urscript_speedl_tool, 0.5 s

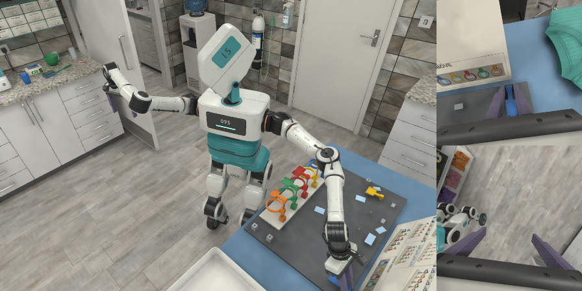R -561 845 1328, 0 100 0, -91 0 41, 128. L 408 1049 446, 26 92 -28, -73 0 -68, 24. Base. Camera 1079, -3 64 77, 100 5 0

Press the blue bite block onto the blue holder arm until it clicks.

speedl(in_tool([0.000, 0.000, 0.000, 0.00, 0.00, 0.00]), a=5) # right
rq_move(0) # right
speedl(in_tool([0.010, 0.000, -0.024, 0.00, 0.00, 0.00]), a=5) # left
rq_move(254) # left
set_base([0.000, 0.000, 0.000])
